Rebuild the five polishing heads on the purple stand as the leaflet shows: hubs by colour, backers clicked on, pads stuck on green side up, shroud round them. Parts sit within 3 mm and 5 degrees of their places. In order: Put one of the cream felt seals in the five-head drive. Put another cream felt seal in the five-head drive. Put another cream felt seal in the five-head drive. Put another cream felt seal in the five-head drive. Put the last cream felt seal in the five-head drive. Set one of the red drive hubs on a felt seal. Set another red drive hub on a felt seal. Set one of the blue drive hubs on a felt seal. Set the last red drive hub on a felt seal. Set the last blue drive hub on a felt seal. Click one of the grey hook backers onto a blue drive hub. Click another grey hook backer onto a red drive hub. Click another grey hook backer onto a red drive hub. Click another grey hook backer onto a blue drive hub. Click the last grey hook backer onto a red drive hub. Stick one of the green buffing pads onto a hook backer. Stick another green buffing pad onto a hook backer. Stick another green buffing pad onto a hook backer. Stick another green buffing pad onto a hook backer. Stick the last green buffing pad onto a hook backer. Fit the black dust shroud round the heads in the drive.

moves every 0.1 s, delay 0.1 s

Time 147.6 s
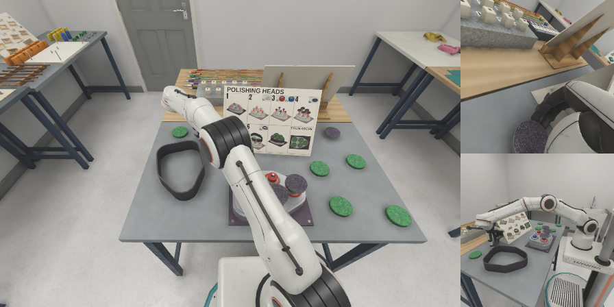C549 R478672436500600500589500546074t522516677i534613678m509610678r486557593l469555585e501581330

R501497499t502540492i498482497m499484495r500500496l501501496
R500486498t503544490i498479496m499480494r500500496
R497474495t503545490i498476496m500477494r500500496l501501496
R488465487r500500496
R478463477r500501496l501501497
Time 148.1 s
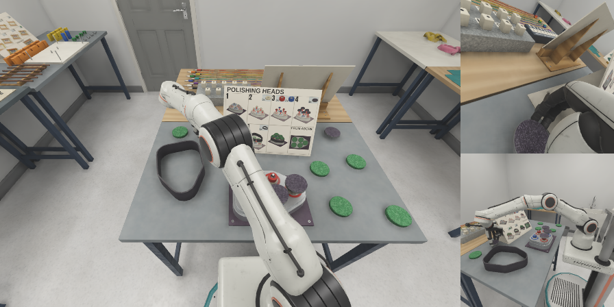C549 R476665434500600500589500546069t521520677i534611678m509610677r486557588l470557579e501578328

R471465471r499501496l500501497
R469468468
R469471468t504546489r499501496l500501497
R469470468
R470470465r500501497l500501497
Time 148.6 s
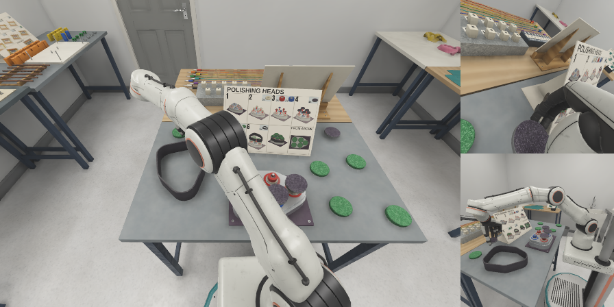C548 R460647419500600501589499546069t521520677i534611678m509609678r486559582l469558575e497570319

R477471462
R498479461r500502498
R519487461
R536495465
R544500468
